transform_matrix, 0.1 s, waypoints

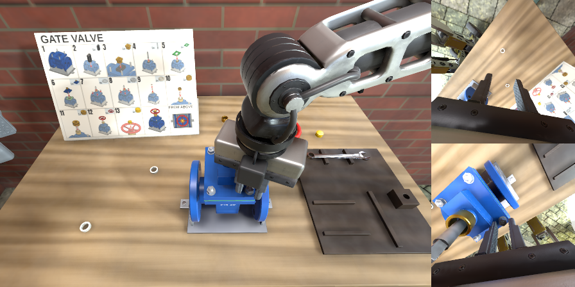R 293 -57 162, 0 0 -100, -37 -93 0, 22. L 301 284 274, 0 0 -100, 87 50 0, 43. Base. Head 0 49. Camera 118 0 475, 66 0 -75, 0 -100 0
right matrix: 0.928 -0.373 -0.003 0.293 -0.373 -0.928 0.004 -0.057 -0.005 -0.003 -1.000 0.162; gripper: 0.022
left matrix: -0.497 0.868 0.002 0.301 0.868 0.497 0.001 0.284 0.000 0.002 -1.000 0.274; gripper: 0.043
base: 0.000 0.000 0.000
head: 0.000 0.849

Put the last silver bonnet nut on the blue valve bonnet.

right matrix: 1.000 0.001 0.004 0.293 0.001 -1.000 0.004 -0.060 0.004 -0.004 -1.000 0.162; gripper: 0.020
left matrix: -0.497 0.868 0.002 0.301 0.868 0.497 0.000 0.284 0.000 0.001 -1.000 0.273
head: -0.006 0.848
